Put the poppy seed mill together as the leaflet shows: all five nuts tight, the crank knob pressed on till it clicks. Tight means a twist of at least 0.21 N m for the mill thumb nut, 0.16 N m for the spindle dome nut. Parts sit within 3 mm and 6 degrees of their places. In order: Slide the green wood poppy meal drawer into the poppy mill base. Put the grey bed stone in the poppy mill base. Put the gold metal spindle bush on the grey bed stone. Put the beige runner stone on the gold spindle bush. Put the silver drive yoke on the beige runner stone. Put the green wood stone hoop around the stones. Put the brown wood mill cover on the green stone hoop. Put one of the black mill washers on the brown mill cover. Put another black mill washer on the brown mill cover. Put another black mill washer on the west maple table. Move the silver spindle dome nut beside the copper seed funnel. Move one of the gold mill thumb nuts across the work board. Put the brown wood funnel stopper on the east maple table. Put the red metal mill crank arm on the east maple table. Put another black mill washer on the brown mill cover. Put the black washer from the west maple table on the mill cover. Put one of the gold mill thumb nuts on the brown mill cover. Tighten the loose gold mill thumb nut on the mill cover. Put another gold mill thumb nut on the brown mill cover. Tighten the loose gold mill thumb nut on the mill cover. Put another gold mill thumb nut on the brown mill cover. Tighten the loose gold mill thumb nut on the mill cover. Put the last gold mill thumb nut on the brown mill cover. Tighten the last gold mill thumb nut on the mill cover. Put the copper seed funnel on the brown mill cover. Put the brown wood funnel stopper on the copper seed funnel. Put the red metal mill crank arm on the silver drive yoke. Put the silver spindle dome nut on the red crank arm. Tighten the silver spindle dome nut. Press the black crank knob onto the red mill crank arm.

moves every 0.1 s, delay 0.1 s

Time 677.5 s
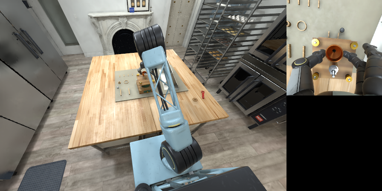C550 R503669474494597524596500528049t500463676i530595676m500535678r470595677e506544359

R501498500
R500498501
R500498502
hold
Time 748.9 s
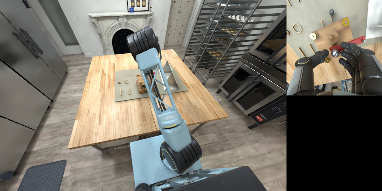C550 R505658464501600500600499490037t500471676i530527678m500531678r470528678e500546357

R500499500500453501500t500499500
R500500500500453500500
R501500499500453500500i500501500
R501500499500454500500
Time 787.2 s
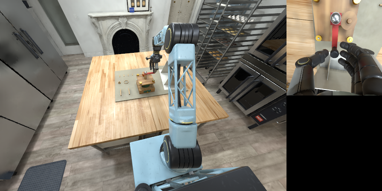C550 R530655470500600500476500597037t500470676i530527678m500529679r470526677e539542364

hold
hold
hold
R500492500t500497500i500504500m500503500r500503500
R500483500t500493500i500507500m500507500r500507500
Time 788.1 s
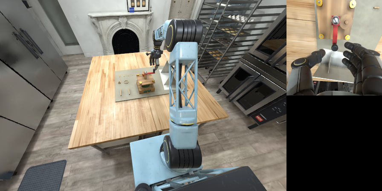C550 R530641469500600500476500597060t500458676i530541678m500541678r470541678e540538360

R502458471t500488500i500511500m500511500r500512500
R502466465t500489500i500510500m500510500r500510500
R502477469t500493500
R502486477
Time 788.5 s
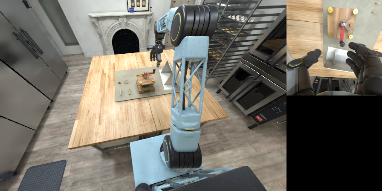C550 R531625457500600501476499597085t500445676i530553678m500553678r470554678e540527347

R501494489
hold
hold
hold
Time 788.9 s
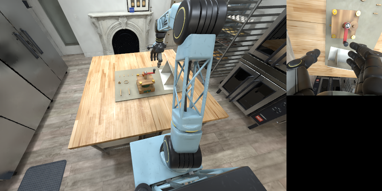C550 R531622452500600500476500597089t500443676i530555678m500555678r470555678e540523341

hold
hold
hold
hold
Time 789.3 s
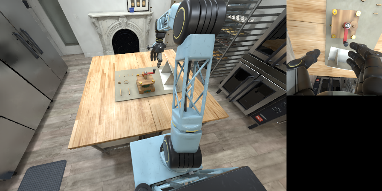C550 R531622452500600500476500597089t500443676i530555678m500555678r470555678e540523342

hold
hold
hold
hold
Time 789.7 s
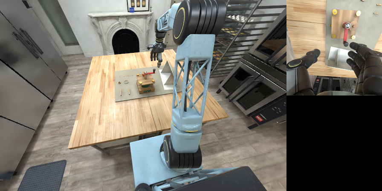C550 R531622452500600500476500597089t500443676i530555678m500555678r470555678e540523342

done
